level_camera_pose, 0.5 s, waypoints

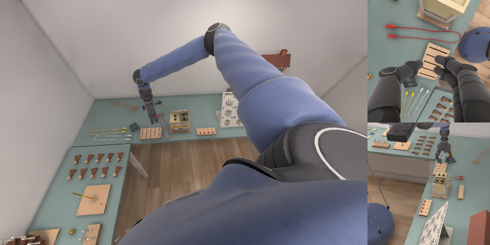R -231 784 632, 1 100 -2, 36 -2 -93, 26, tips 0 -25 176, 15 23 178, -15 24 178. Base. Camera 933, 0 80 61, 100 0 0
R442696408501600498536498407026t500500500i500500500m500500500 B500500500

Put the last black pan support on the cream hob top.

R397717407501600501556500417026
